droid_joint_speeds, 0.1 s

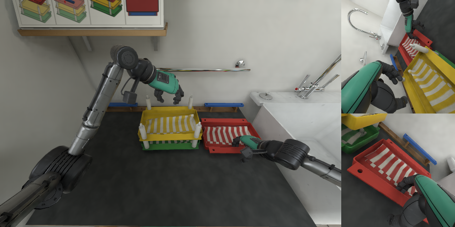R joints -17 73 2 130 34 -53 49, 426 -310 24, 1 1 -100, 100 0 1, 55, tips 15 12 124, 24 82 125, 6 82 125, -10 40 66, -22 39 59. L joints 57 14 -28 106 55 -93 -47, 535 9 238, 42 -1 -91, 0 100 -1, 36, tips 15 -21 124, 24 -72 125, 6 -72 125, -10 -40 66, -21 -39 60. Torso joints 200. Base. Head 0 33. Camera 168 0 512, 73 0 -69, 0 -100 0

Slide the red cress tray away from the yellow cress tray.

[-0.04, 0.00, 0.04, 0.01, -0.01, 0.00, 0.00, 0.43, 0.000, 0.000, 0.000, 0.000, 0.000, 0.000, 0.000, 0.000, 0.000, 0.000, 0.000, 0.000, 0.000, 0.000, 0.000, 0.00, 0.00, 0.00, 0.02, 0.00, -0.01, 0.01, 0.62, 0.000, 0.000, 0.000, 0.000, 0.000, 0.000, 0.000, 0.000, 0.000, 0.000, 0.000, 0.000, 0.000, 0.000, 0.000, 0.000, -0.040, 0.000, 0.00, 0.00, 0.00]
